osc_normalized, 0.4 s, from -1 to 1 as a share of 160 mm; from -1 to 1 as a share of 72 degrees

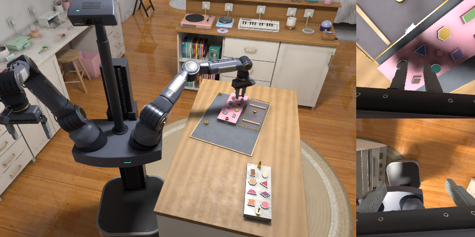R 395 -203 1285, 0 0 -100, 0 -100 0, 110. L -256 705 963, -1 0 -100, 36 -93 0, 29. Base. Camera 1144 317 1983, -76 1 -65, 2 100 -1

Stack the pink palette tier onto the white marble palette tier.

[0.000, -0.002, 0.000, 0.000, 0.000, 0.000, -1.00, 0.071, -0.071, 0.008, -0.003, -0.006, 0.221, 0.47, 0.000, 0.000, 0.000]
